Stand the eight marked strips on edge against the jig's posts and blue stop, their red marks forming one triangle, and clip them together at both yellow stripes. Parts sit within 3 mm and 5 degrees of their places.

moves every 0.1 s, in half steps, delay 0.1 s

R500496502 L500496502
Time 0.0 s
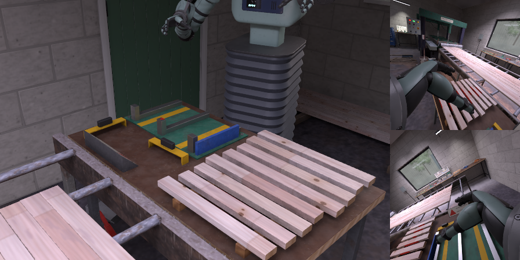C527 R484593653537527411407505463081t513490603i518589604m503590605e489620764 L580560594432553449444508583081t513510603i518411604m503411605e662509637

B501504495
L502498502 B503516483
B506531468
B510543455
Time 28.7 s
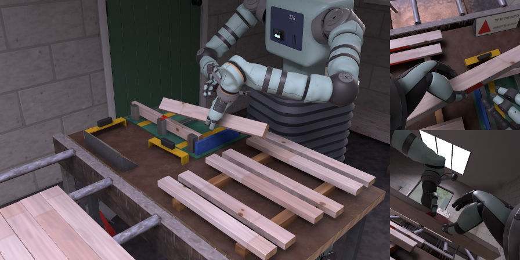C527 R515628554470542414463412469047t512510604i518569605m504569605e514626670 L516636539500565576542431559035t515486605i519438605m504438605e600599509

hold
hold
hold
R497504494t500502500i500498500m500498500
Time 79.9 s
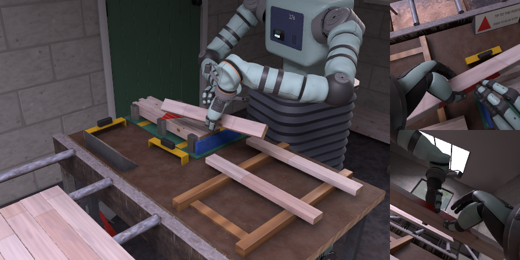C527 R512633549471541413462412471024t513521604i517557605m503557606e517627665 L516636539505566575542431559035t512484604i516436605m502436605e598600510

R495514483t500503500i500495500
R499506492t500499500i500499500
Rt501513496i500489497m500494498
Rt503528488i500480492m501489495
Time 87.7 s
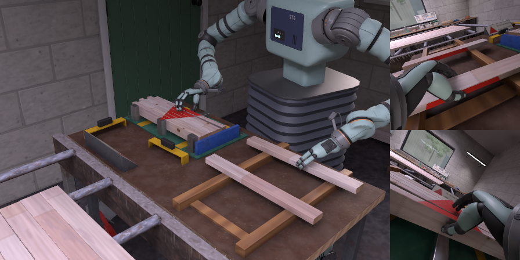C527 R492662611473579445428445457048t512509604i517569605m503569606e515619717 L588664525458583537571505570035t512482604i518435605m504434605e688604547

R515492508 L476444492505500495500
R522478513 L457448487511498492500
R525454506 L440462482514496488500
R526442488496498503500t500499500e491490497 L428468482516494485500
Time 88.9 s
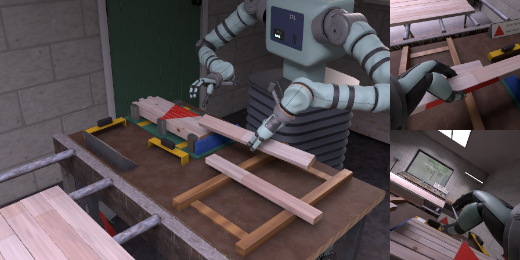C527 R506640585469563429444427460047t513509604i517569605m503569606e513625697 L543645524481575564557456569035t512482604i518435605m504434605e640604510

R523468429486490512500e499512435 L412468543519494483500
R523468429486490512500e501508433 L413466549521494482500
R523470431486490512500e501504433 L415468551521494482500
R523472433486490512500e502500437 L428472544516496485500
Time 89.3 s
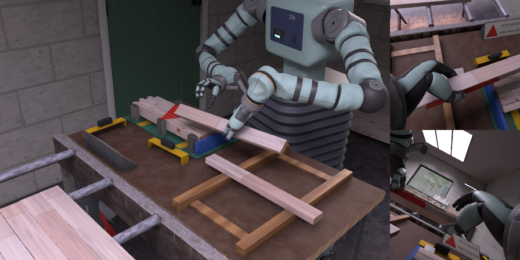C527 R510633568469552420454418465047t513509604i517569605m503569606e513627683 L524639534489566575546437562035t512482604i518435605m504434605e614604508

R522472438488490510500e504498439 L447478533512496490500
R518476448489492510500e504496449 L469484521507496495500
R514482463493496507500e502496463 L488490510t506461482
R509488480495496505500
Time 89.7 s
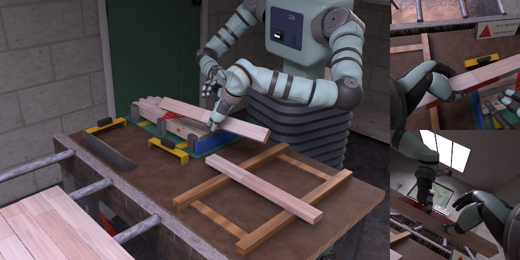C527 R514629556470543415462413469047t513509604i517569605m503569606e514627671 L516636539491562578541431559035t513482604i518435605m504434605e604603509

hold
R502496502
hold
hold
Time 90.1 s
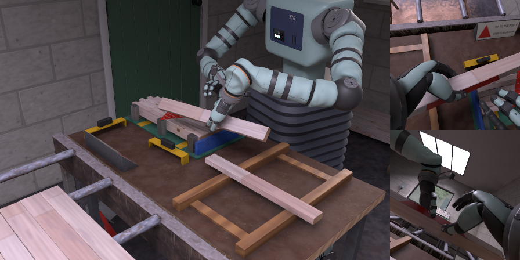C527 R515628554470542414463412470047t513509604i517569605m503569606e514626670 L516636539490562578541431559035t514482604i518435605m504434605e604603509

hold
R497506494t500503500i501497500m500497499
R493514485498502498500t500509500i501491500m500491499
R492522475t500512500i500488501m500488500
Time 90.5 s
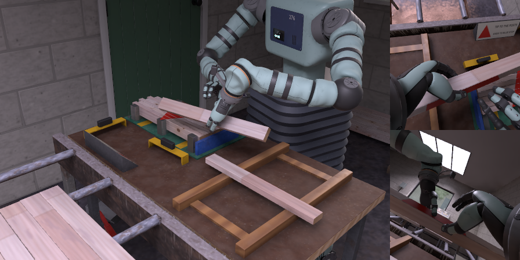C527 R514630552470542414463412470042t513512604i518566605m503567605e515627668 L516636539490562578541431560035t514482604i518435605m504434605e604603509

R491526471498500500500t500511500i500488500m500488500
R494522475496500501500t500511500i500489500m500489500
R495516483t500503500i500494500m500495500
R497508492t500503500i499500500m500501500
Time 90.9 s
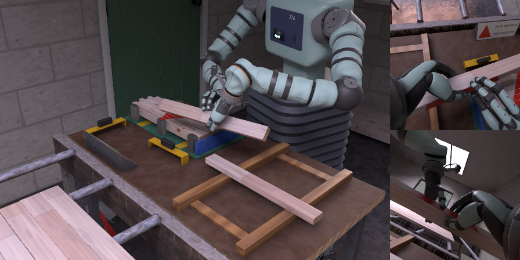C527 R512635546470540413463411472019t513523605i518555606m503554605e518628663 L516636539490562578541431560035t514482604i518435605m504434605e604603509

Rt500506498i499495498m501498499
Rt502522492i499485494m501492496
Rt504533483i499475489m501486494
Rt505535481i499474488m500486494
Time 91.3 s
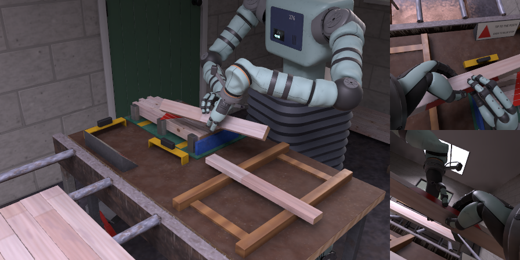C527 R512636546470540413462412472015t513526603i519554605m504554605e518628662 L516636539490562578541431560035t513483604i518435605m504434605e604603509

Ri499474488m500485494
hold
Rt504533483
Rt504530485i499477489m501488494 Lt503469489i499522495m499512498
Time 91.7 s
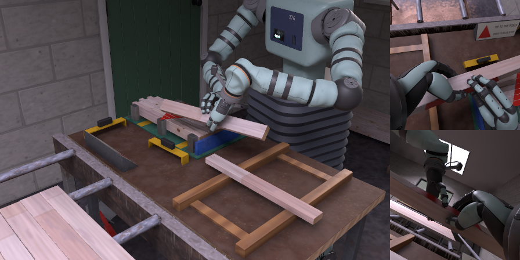C527 R512636546470540413462412472014t513526604i517554605m503553605e518628662 L516636539490562578541431560035t514483604i518435605m504434605e604603509

Rt503527487i500479491m501489495 L501496504t501489498i500508499m500504500
R499496504t502524490i499482493m501491496 Lt500501500i500499500m500499500
R499496504t502521492i497484494 L499496504t501501500i500499500m501499500
R497496507t501520493i496486495m500492497 L498494502t501501500i500498500m500499500
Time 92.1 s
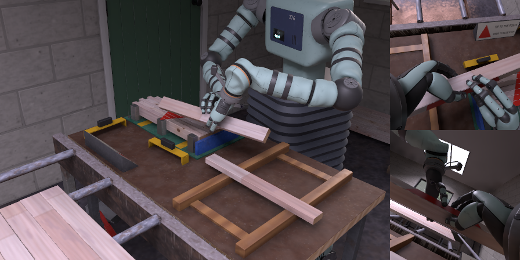C527 R511636546470540413462412472015t513525604i518553605m504553605e518628663 L515636539490562578541431560040t513485605i518433605m504432605e604603509

R485498519t502519493i499487495m500493497 L498484490t501502500i500498500m500498500
R469500536502500498500i499488496e479490532 L500474474t500506499i500495500m500495500
R462502561507500493500t502519493e469486558 L509478456495502505500t500510499i500493500m500491500
R461506584512502488500t502522491i499487495e467484581 L521488446488506510500t499507500i499496500m500494500
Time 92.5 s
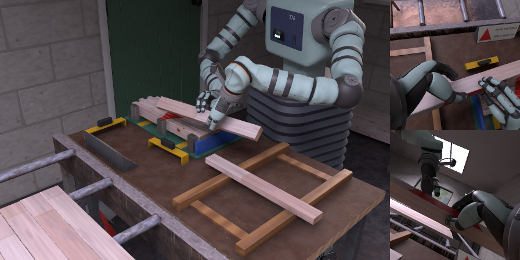C527 R505637554471543415460413470015t513524604i517552605m503552605e514626670 L516633533490563577543433560049t513490604i518428605m504427605e605600508

R471508596517504483500t503524490i500485494m501493497e470482590 L539508443480506515500t500503500i499500500m499499500
R482508598523504478500t503526489i500484493m501492497e472476590 L552526445475506520500i499503500m499503500
R488510599524504476500t504529488i500482493m501490497e474466589 L556534446473508523500t500499500i500503500m499505500
R488512601524504476500e476456587 L556536444473508523500
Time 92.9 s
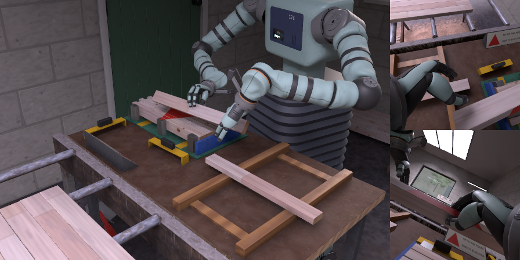C527 R500641578478563425445429457015t512524604i520551605m504552605e508621691 L527639518483574565556454568052t513493604i518429605m503428605e620603507

R487510604526504473500m500490496e478444587 L554536444473508523500m500502500
R485512604528504473500t504527489i497485494e482436584 L554538446473508521500t500499500
R485512604526504475500t504523491i496488495m499491496e485428580 L554538448473508521500
R487512606526504475500t505520493i497490496m499493497e490420575 L552538449475508520500
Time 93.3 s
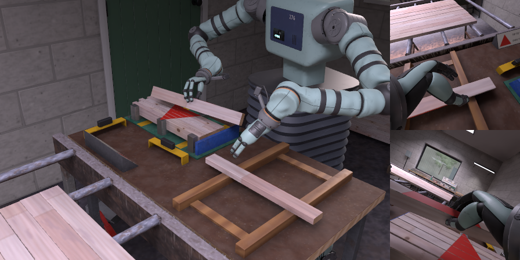C527 R497645601490579440432451446015t512524604i518551605m504552605e504607709 L538648505473582550566478571050t513492604i518430605m503429605e638608511

R487514606528504473500t505518494i498491497e496414572 L551536451477506520500
R487516604526504473500t504517495i499491497m500495498e501414565 L547534454477506518500
R491524595523502478500 L544532458479506518500
R497534582519502483500t501518494 L537530464482506515500
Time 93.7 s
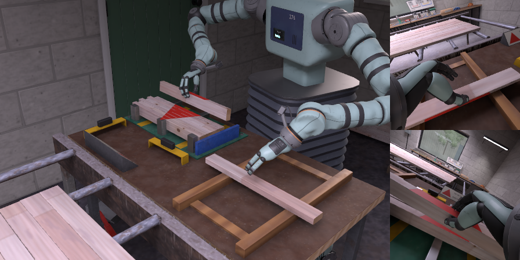C527 R496649621502589454424472441015t514524604i517552605m503551605e505591724 L547655496465585539571497570050t513492604i518430605m503429605e649613518

R506536560512502488500t501520493i500489496 L526530475488504510500
R511532539t502521493i500488496m501495498 L516530487491502506500
R507518519t502523492i499486495m501494498 L507518495
R503504506502500500500i499486495 L502504500
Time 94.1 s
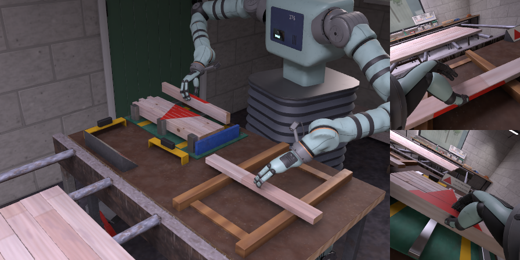C527 R497656630507591458422479441015t514524604i518552605m503552605e508590729 L551662491461586534573506569050t513492604i518430605m503429605e652616521

hold
Rt502522492
R502496502t502520492i499487495
Rt502519493 L502496502
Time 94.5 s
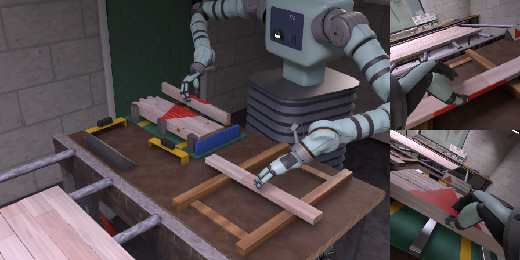C527 R497656630507591459422479441015t513524604i518552605m504552605e508589728 L551662491461586534573505569050t513492604i518430605m503429605e652616521

Rt502519494i499488496m500494498
R502496500
Rt502520493
Rt501519494
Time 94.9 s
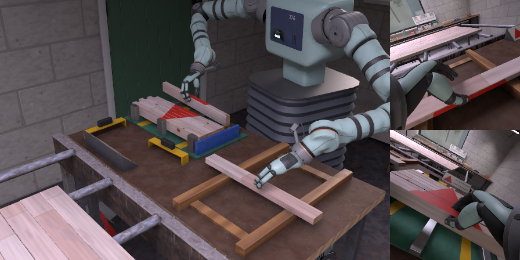C527 R497656629507591459422479441015t513524604i517552605m503552605e508590728 L551662491461586534573505569050t513492604i518430605m503429605e652616521

Rt501518494i500489496m500495498
Rt501517495
R502502500498498500500t501516495i500490497 L500500502
R501510496496496501500m500496498 L499506506
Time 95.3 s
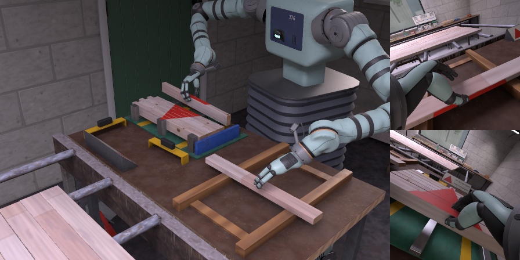C527 R497657629507591459423479440015t513524605i518552605m503552605e508590728 L551662491461586534573505569050t513492604i518430605m503429605e652616521

R501518492496496501500i499491497 L499508506
R502520489496496501500 L499510506
R505520491496496501500 L499512506
R507518493t502518494i500490496m501495498 L501510504e496514511
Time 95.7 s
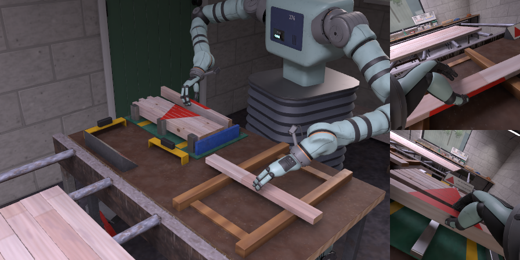C527 R498662627508590456425477438016t513524605i517552605m503552605e508595727 L550665493461586534573505569050t513492604i518430605m503429605e651618522

R507514493t502519494i500489496 L502508502
R509510492 L500508502
R507506495t502521493i499488496m500494498 L500506502
Rt503522492m500493498
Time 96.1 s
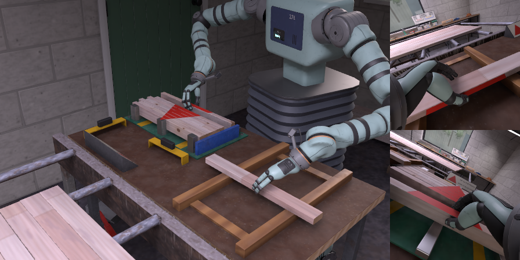C527 R499665625508590456425477438015t512524604i518552605m503552605e509599725 L550667493461586534573505569050t513492604i518430605m503429605e650620523

L502498502
Ri499487495
Rt503520493
R504496499t502510497i500494498m500497498 L502500502t500494500i500505500m500505500
Rt501500500i501500500m500500499 L502506502
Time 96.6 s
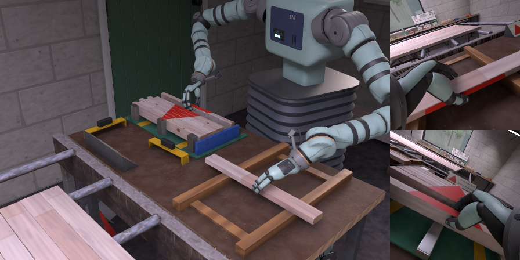C527 R499665625508590456425477438016t512524604i517552605m503552605e509599725 L550668493461586534573505569046t513490604i518432605m503431605e650620524

R504494499496502503500t500499500i501501500m500501500 L502506502i500505500m500505500
R504492499493504509500t500499500i500502500m500502500 L502500502t500496500i500505500m500505500
R506492501491508518500t500499500i500502500m500502500e520528509 Lt500496500i500500499m500505500
R506494501488514526500t501498500i500503500m500503500 Lt500494500i500504500m500502500
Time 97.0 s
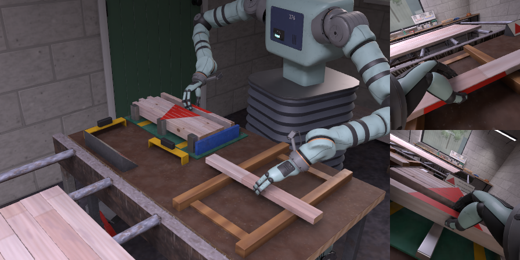C527 R499664625500588453425469442020t512522605i518555605m503555605e512602727 L550669493461586534573505569039t513487604i518435605m503435606e650620524

R506494501487516529500t501492500i500509500m500509500 Lt501478495i500514497m500506498
R507492503487516529500t501487500i500515500m500513500 Lt503465488i499524494m500511496
R502494498488514524500i500512500m500512500 Lt504461484i499526492m501514495
R494496491491508518500t500493500 Lt504460483i499528491m501516495
